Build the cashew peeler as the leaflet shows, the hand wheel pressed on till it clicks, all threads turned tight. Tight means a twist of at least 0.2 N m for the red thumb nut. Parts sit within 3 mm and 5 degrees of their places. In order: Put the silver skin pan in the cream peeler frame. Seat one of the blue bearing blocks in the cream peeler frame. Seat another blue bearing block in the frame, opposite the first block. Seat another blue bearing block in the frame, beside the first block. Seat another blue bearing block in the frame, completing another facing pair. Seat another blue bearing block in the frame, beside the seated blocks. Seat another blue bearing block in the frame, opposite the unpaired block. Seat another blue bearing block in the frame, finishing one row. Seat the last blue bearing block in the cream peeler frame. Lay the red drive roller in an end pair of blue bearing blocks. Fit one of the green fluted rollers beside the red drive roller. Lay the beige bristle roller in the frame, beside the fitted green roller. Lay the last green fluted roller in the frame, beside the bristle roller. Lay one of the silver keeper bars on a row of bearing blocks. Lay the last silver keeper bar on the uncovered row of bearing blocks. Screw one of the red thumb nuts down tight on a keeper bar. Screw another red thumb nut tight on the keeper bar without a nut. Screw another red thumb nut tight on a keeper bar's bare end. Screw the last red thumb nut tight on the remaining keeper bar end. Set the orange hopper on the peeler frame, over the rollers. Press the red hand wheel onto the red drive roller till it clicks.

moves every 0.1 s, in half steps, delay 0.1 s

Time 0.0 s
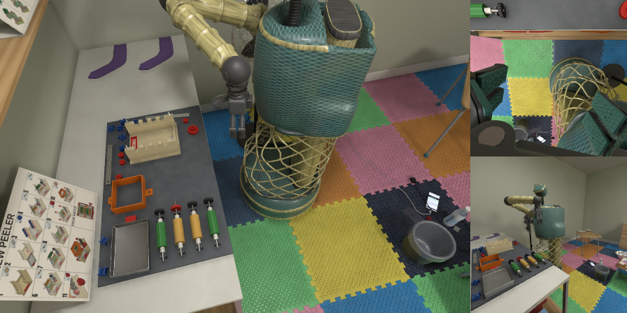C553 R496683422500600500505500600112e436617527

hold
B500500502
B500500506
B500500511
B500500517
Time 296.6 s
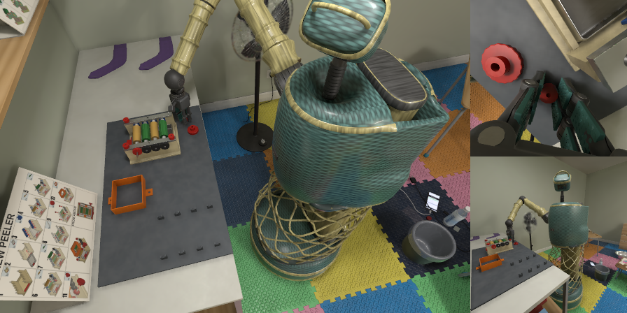C553 R426740491500600500421500562022e488606560

R499438496500442500500e537506526
R497438497500436500500e535508523
R493438495500434500500e529508520
R492438491500434500500e521510516
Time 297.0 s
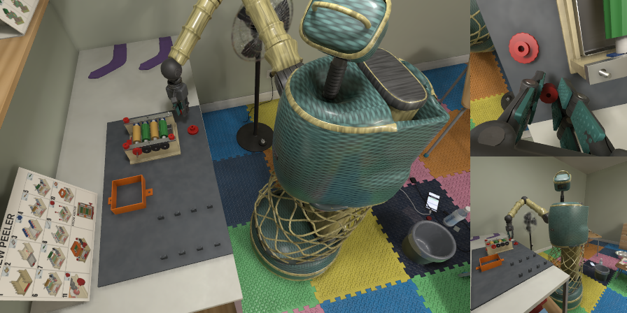C553 R425726490499600500403499523022e496606565

R491438489500434500500e516508513
R484442484500432500500e504506505
R477450478500432500500e489504496
R466474468500434500500e466502484
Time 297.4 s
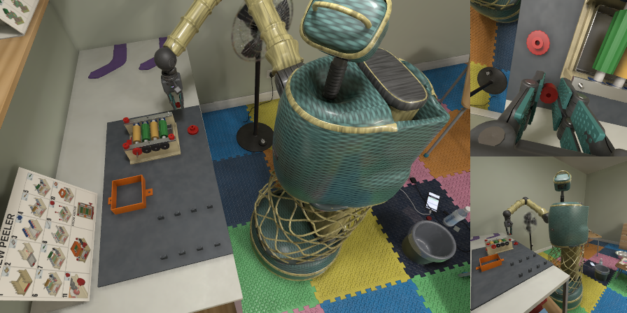C553 R422712487500600500406500466022e499608567

R458496462500438500500e448504475
R462508464500452500500
R472510472498466501500
R484504484
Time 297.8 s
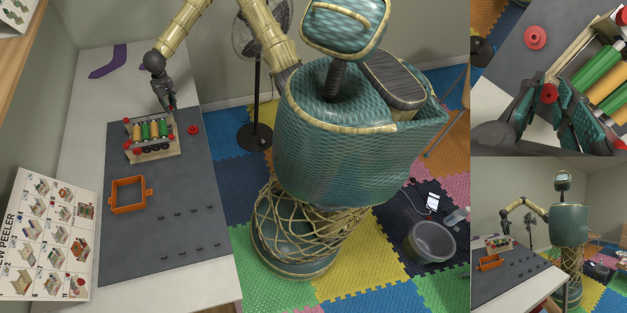C553 R414712480501600501423501436022e490608562

R496500495498496501500
hold
hold
hold
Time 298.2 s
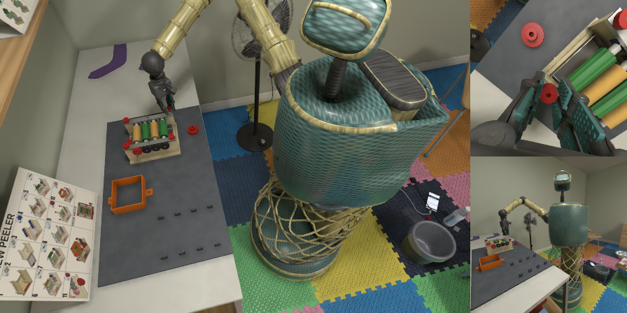C553 R413712479500600500426500432022e488608561

R498502501
R497504505
R494506508
R494504508
R494504508
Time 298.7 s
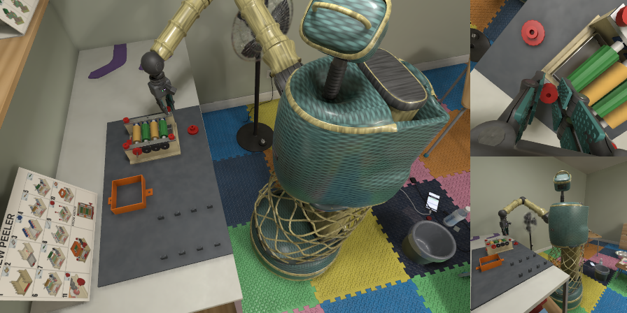C553 R412713480500600500426500432022e488609562

R495504507
R495504504
R498506501
R500508500
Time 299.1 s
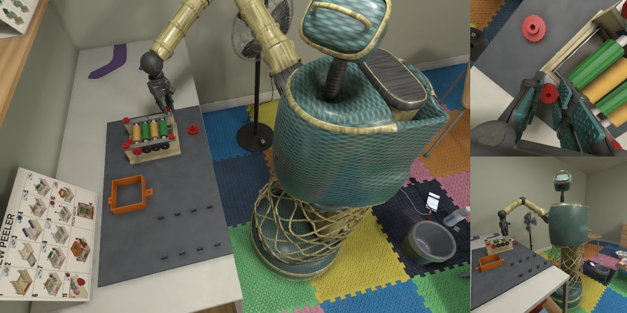C553 R411714482500600500426500432022e488610562

R502508499
R502508499
R502508499
R500512500
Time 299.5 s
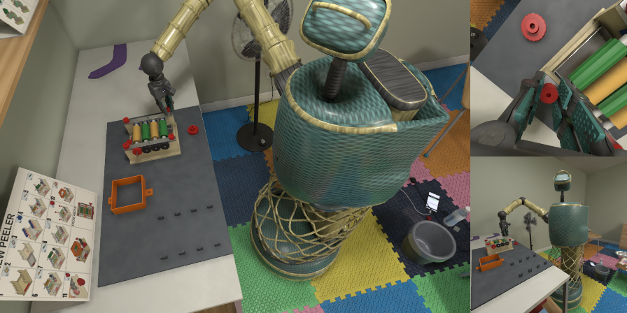C553 R411716482500600500426500432022e487610562

R500514500e494510502
R500500500
hold
hold
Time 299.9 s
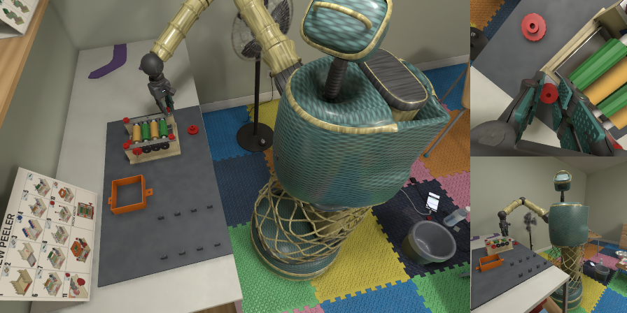C553 R411716482500600500426500432022e487610562

hold
hold
hold
hold
R500498497
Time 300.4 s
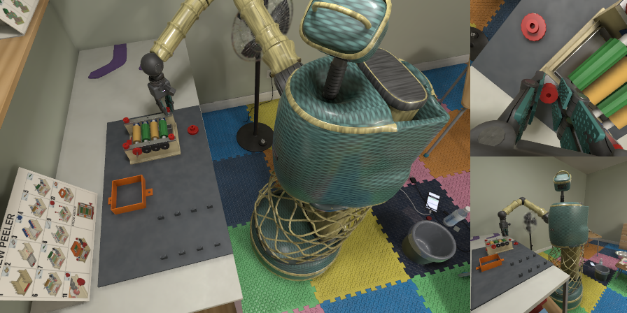C553 R411716482500600500426500432022e487610562

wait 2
R500500500
R500504500
R500508500
R500512500
R500516500
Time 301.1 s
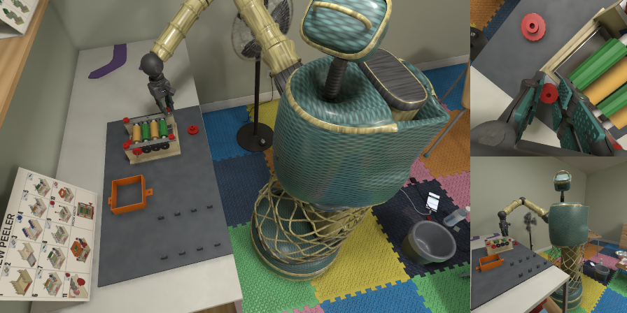C553 R411716482500600500426500432022e487610562

R500500500
hold
hold
hold
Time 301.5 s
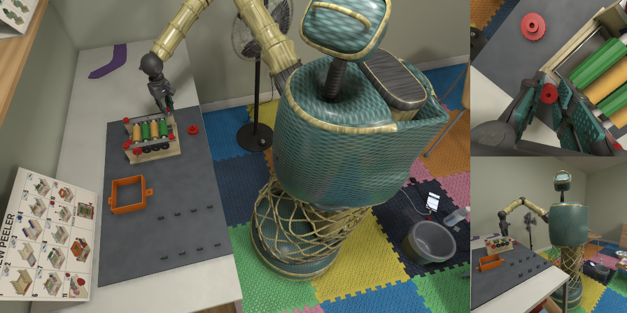C553 R411716482500600500426500432022e487610562

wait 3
R502502499
R502504499
hold
R502506499
hold
R500506500
hold
R503506500
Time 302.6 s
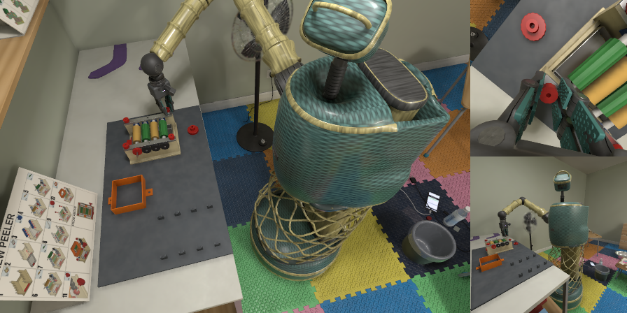C553 R411716482500600500426500432022e487610562

R503506497
R502504499
R500506497
hold
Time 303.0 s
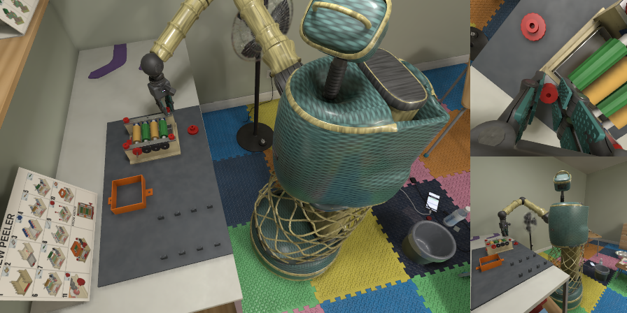C553 R411716482500600500426500432022e487610562

R499506498
R497504500
R496506501
R498506501
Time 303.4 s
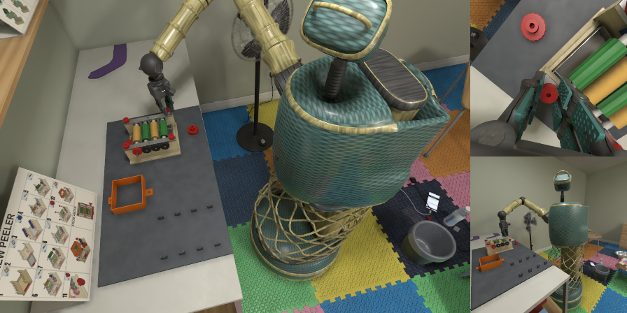C553 R411716482500600500426500432022e487610561

R501506504
hold
R503506503
R507506502
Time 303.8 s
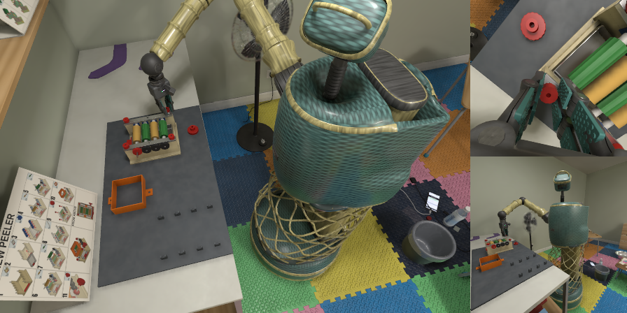C553 R410716482500600499426499432022e487610562

hold
R504506499
R503506497
R503506495
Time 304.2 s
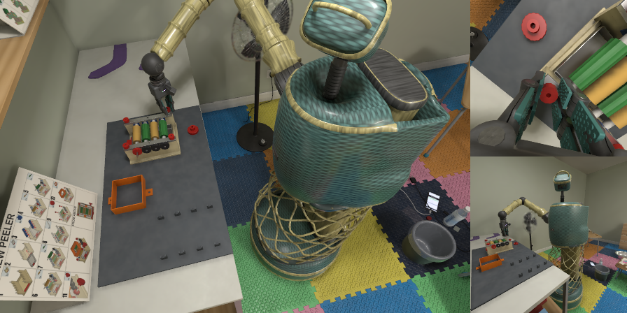C553 R411716482499600500426499432022e488610562

R503506495
R501506494
R499500498
R500500500
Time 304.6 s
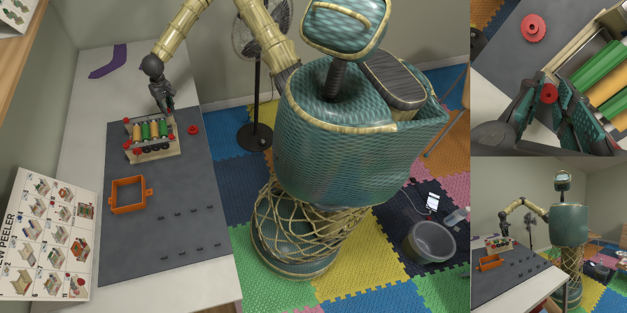C553 R411717481500600500426500432022e487610561

R500504500
R500506500
R500506500
R502504499
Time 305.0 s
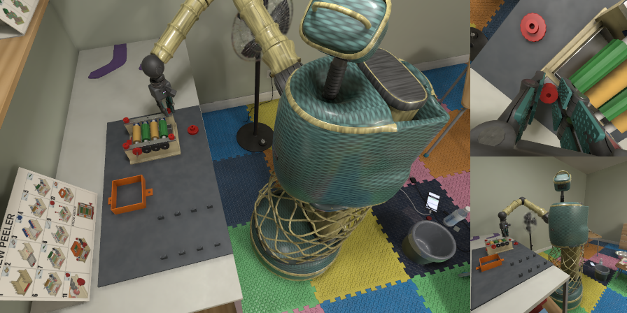C553 R411718482500600500426500432022e487610561

R499504498
R499504498
R500508500
hold
R500510500
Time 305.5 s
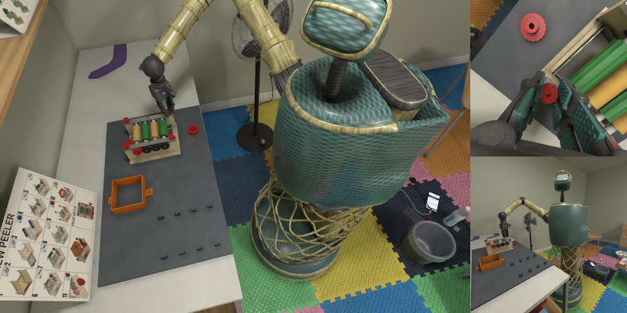C553 R411718482500600500426500432022e486610561

R500508500
hold
R500506500
hold
R500500500
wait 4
R500502500500546500500
R500504500502590499500e497464474
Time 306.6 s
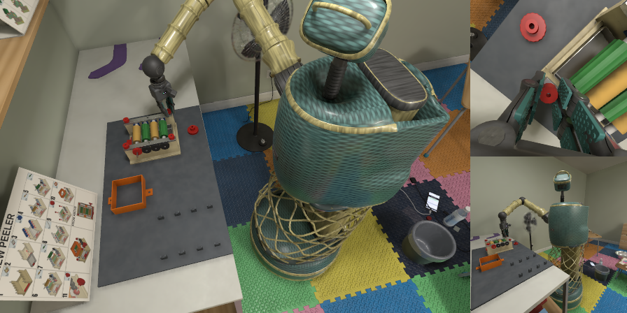C553 R411718482500600499418499443022e486608560

R500504500502606499500
R500504500502608499500e496454464
R500504500502608499500
R502504499500608497500e495448453
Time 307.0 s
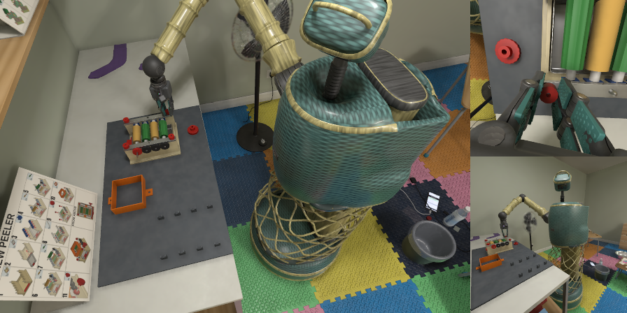C553 R411718482499600499400499510022e486601555

R502504499502610496500
R503504500502612496500e493444438
R503504500502612496500
R503504500500616497500e490442425
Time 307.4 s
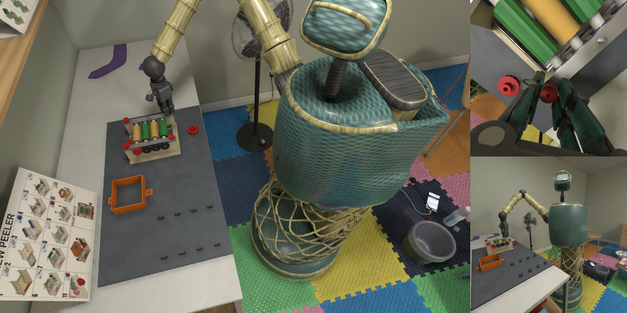C553 R411718482499600499449500586022e486585539

R503504500500618497500
R503502500502618496500e489444408
R503502500501618494500
R503502500500620497500e488454401
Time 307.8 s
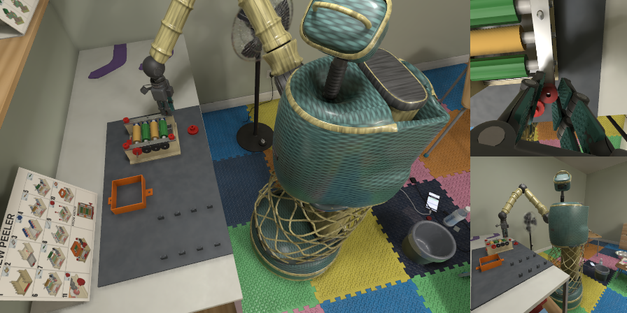C553 R411719482499600499525501597022e485576526

R504502499502620499500
R503502497502618499500
R502502499502618496500e485470396
R502502499502618496500
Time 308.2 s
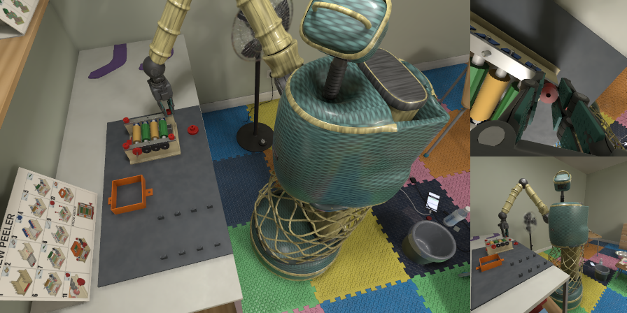C553 R411719482499600499591501541022e483566504

R502502499502618496500e486482398
R502502499502618496500
R502502499502600496500
R502500499503554497500
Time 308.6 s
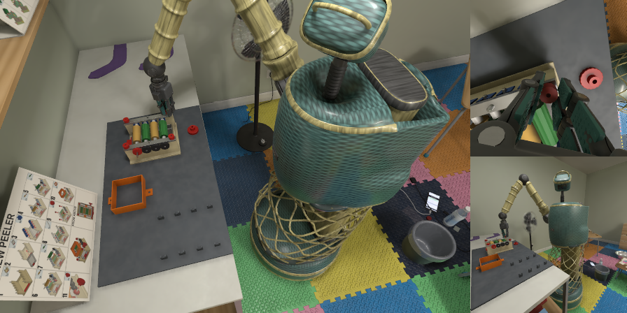C553 R412719482499600499589500455022e480562483

hold
hold
R502502499499450498510e502504550
R502502499500400500507
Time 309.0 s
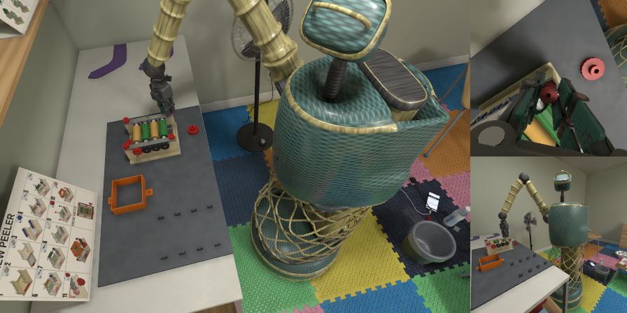C553 R412719482500600500585500447022e479562476

R501502502498382501500e512512599
R500498500500382500500
R499498498500382500500e511524602
R500500497498384501500
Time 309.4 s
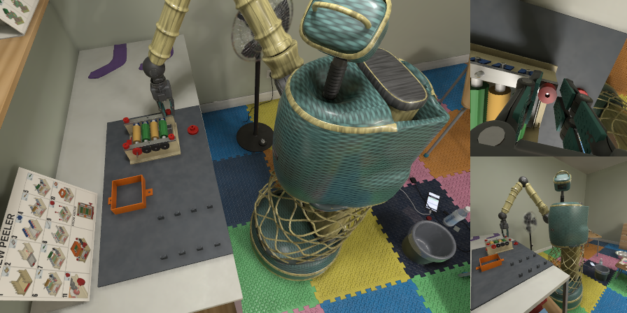C553 R412719482500600500590500543029e482566501

R500500500498384501500e511536605
R500500500498382501500
R500500497498384501500e508550602
R500500497498384501500
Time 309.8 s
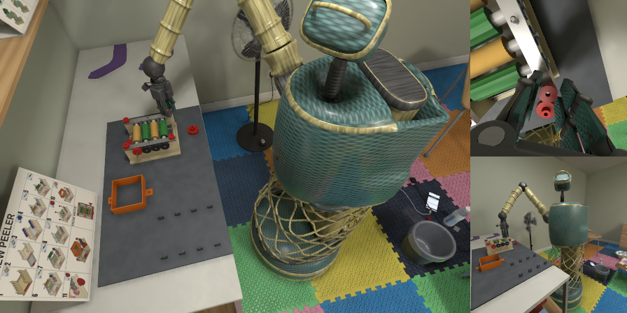C553 R412719482500600499533501594029e484572518

R500500500500384503500e507560590
R500500500501384502500
R502500499500386500500e504562574
R500500497498388501500
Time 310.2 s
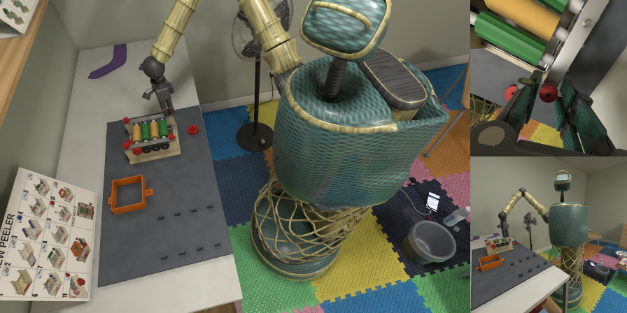C553 R411719482500600500448500585029e485584538

R500502500498390501500e504560561
R502500499500392500500e500558554
R500500497500394500500
R499500498498394501500e502550540
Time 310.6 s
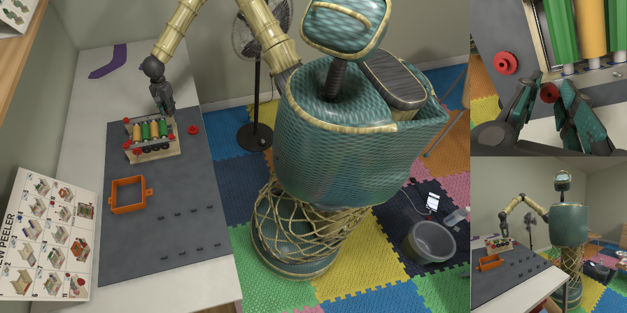C553 R411719482500600500402500518029e486598552

R502500499498394501500
R502500499498394501500e501546533
R499500498500410503500
R499500498500452500500
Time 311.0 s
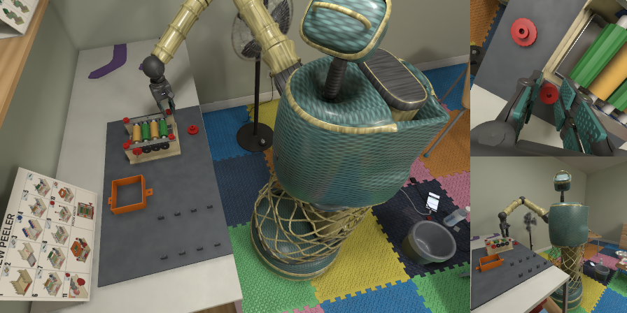C553 R411719482500600499418500442029e486608560

R502498499500486500500
hold
R502500499
R500500500500518500470e499498498
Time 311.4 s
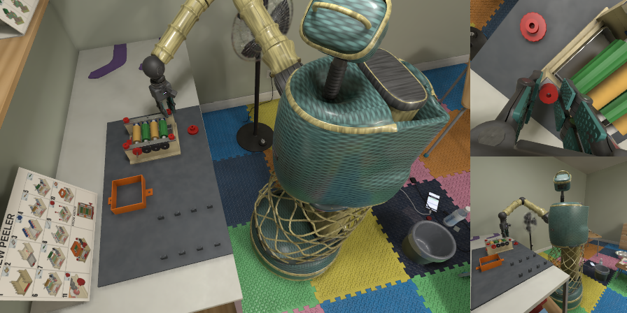C553 R411719482500600499427499432029e486610562

R502500499502560499500
R502498499502594499500e500464474
R502498499502606499500
R502498499502608499500e499454464
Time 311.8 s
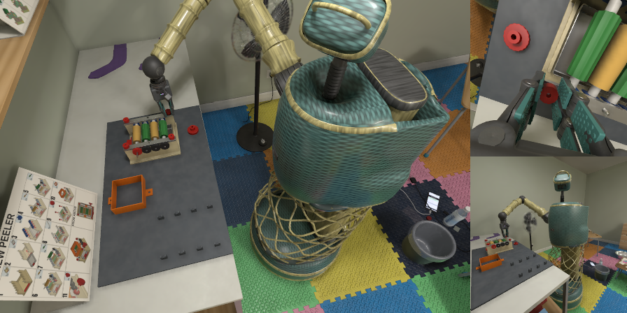C553 R411719482500600500403500476022e486606559

R502498499502606499500
R502498499502606499500e499446454
R502498499500608497500
R502498499500610497500e495442440
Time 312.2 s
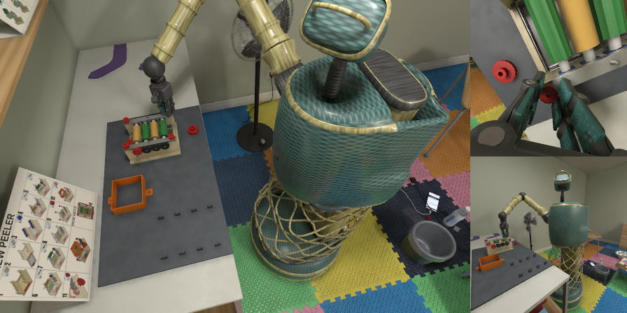C553 R411719482499600499416500554022e486595550

R502498499502614496500e494440433
R502498499502616496500
R502498499500618497500e492440418
R503498500500618497500
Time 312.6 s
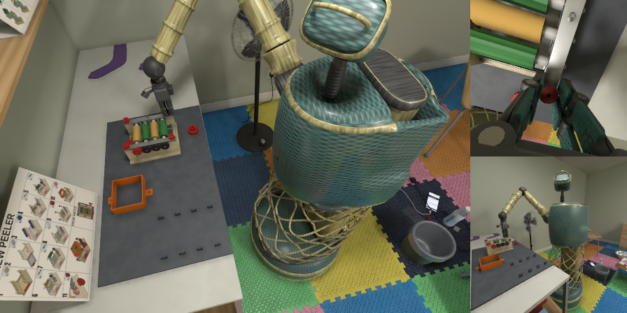C553 R411719482499600499488501599022e485582535

R503498500502616496500e491448407
R503498500502616496500
R503496500500618497500e490458400
R503496500502618496500
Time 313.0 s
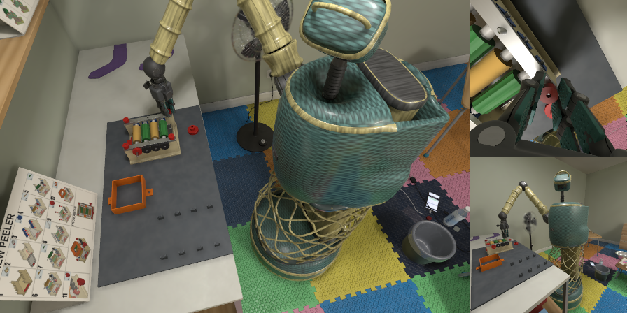C553 R411719482499600499570501571022e483571515

R503496500502618496500e487470399
R503496500502618496500
R503496500502616496500
R503496500502616496500e488488401
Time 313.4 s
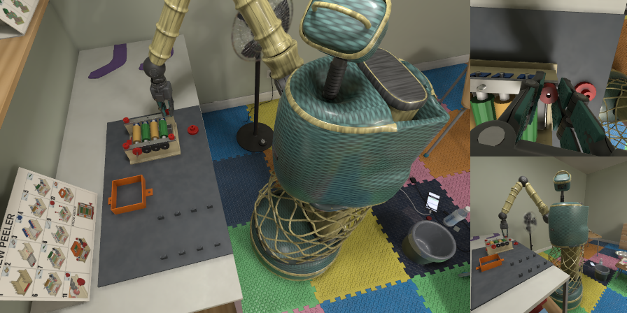C553 R411719482499600499598501478022e481563488

R503496500502586496500
R503496500502538496500
hold
hold
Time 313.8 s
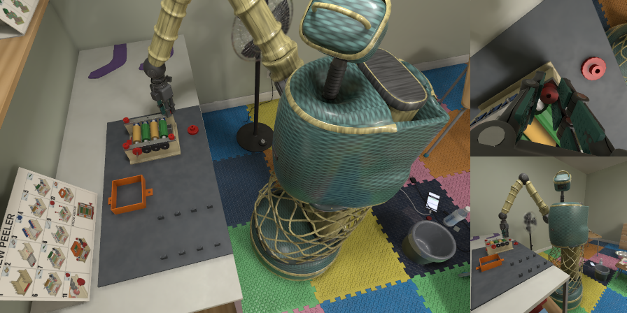C553 R411719482499600499582501442022e480562479

R502496499500450497510
R502496499502400499508e509508580
R502496499500380500500
R502498499500380500500
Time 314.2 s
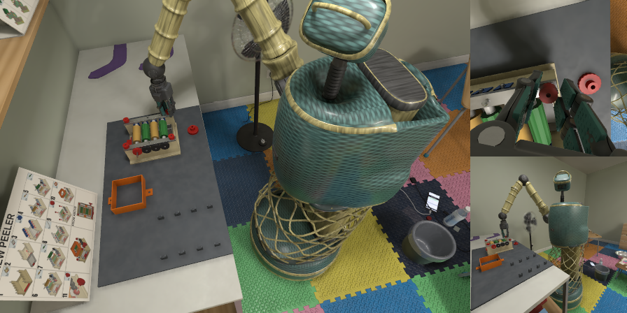C553 R412719482499600500599501487030e480563487

R499500498500382500500e510526600
R499500498500382500500
R500500500498384501500e509540606
R502500499498384501500
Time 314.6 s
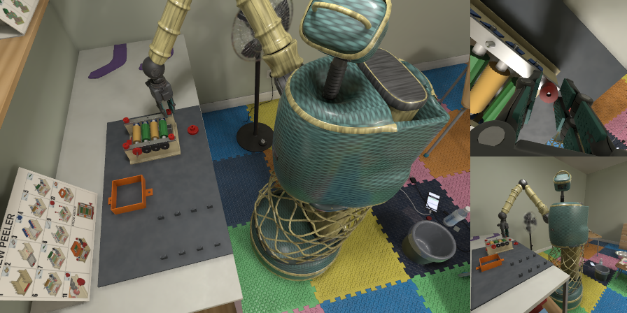C553 R411719482500600500563501578030e483570514

R500500497500382500500e507552600
R500500497500382500500
R500500500498384501500e507562590
R500500500498384501500
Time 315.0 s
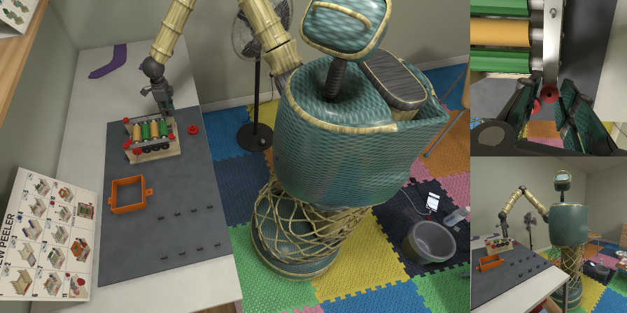C553 R411719482500600500478500598030e485582536

R502500499498386501500e504564574
R500500497500388500500e503562567
R502500499500390500500
R502500499498394501500e502554550
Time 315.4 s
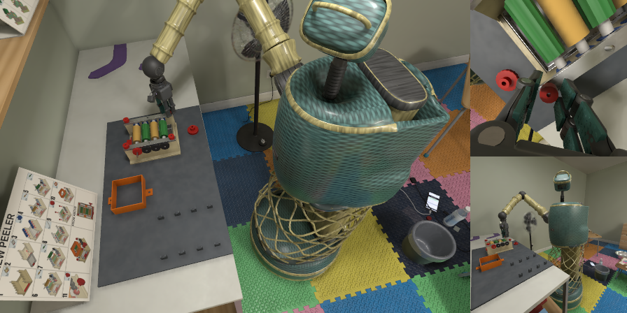C553 R411719482501600500412501547030e486596550

R500500497498394501500
R500500500498394501500e502550540
R500500500498394501500
R502500499498394501500e503546532
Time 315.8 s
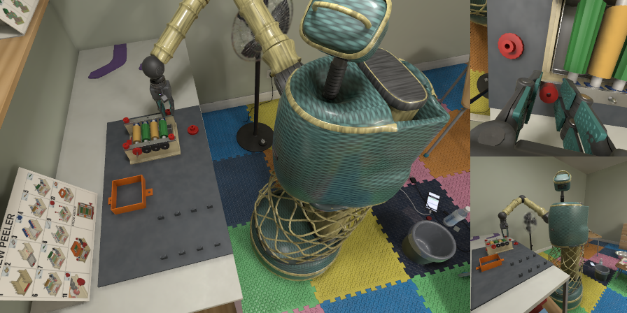C553 R411719482500600499402500478030e486604557

R500500497500410503500
R500500497501452502500
R502498499500486500500
hold
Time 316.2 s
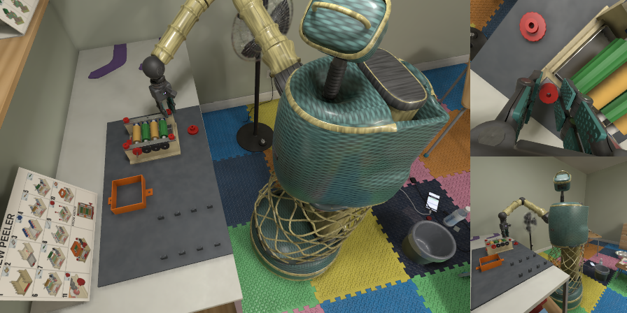C553 R411719482500600500427500432030e486611562

hold
R500500500500546500470e498488491
R500500497502592499500
R500498497502606499500e499458470
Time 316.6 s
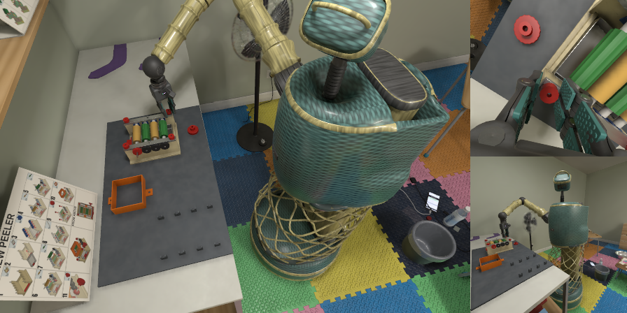C553 R411719482500600499413500451024e486610561

R502498499502606499500
R502498499502608499500e498452463
R502498499502608499500
R502498499502608499500e498446453
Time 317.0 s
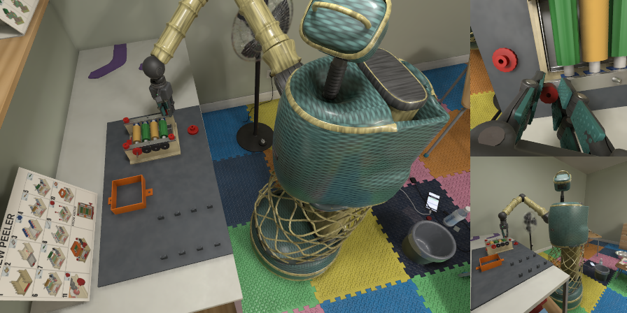C553 R411719482499600499405500531022e486600554

R502498499500610497500
R502498499500612497500e495442437
R502498499502614496500
R502498499502616496500e492440421
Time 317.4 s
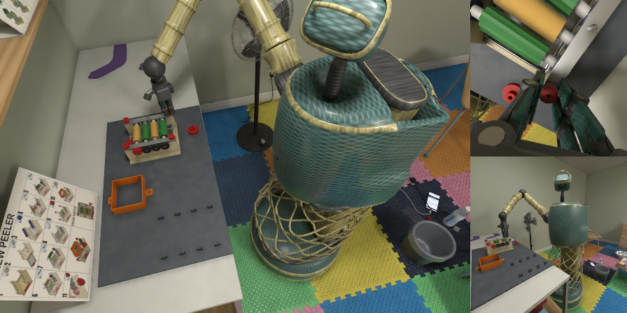C553 R411719482499600499470500595022e485584538

R502496499500618497500
R502496499500618497500e493446410
R502496499500618497500
R502496499500618497500e490454402
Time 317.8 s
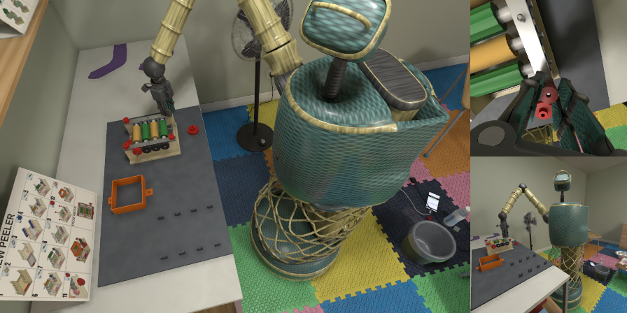C553 R411719482499600499547501588022e484575523

R502496499500616497500
R502496499500616497500e490466400
R502496499503618497500e490472400
R502496499503618497500
